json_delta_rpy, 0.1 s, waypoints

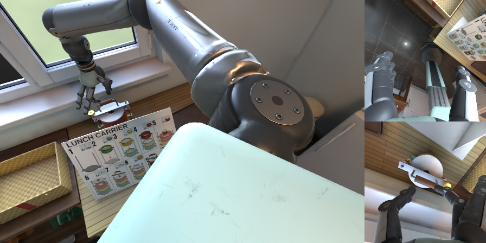R 647 -348 1057, 1 -1 -100, 5 100 -1, 38, tips 0 -29 145, 23 103 129, 0 27 147, -23 102 129. L 452 178 1317, 0 0 -100, 0 -100 0, 126, tips 0 76 145, 23 -74 147, 0 -74 147, -23 -74 147. Base. Head -60 54. Camera 93 -63 1597, 29 -51 -81, -87 -50 0

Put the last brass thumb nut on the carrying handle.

{"right": {"position": {"x": -96.1, "y": -113.4, "z": -20.0}, "rotation": {"roll": -0.3, "pitch": 0.1, "yaw": 0.3}, "index": {"index_x": 0.0, "index_y": 0.0, "index_z": 0.4}, "middle": {"middle_x": 0.0, "middle_y": -0.4, "middle_z": -0.1}, "ring": {"ring_x": 0.0, "ring_y": 0.1, "ring_z": -0.1}}, "left": {"position": {"x": 0.3, "y": -0.8, "z": -0.1}, "rotation": {"roll": 0.0, "pitch": -0.1, "yaw": 0.0}}, "base": {"forward": 0.4, "left": 0.6, "turn_left": 0.0}, "head": {"pan": 0.2, "tilt": -0.1}}
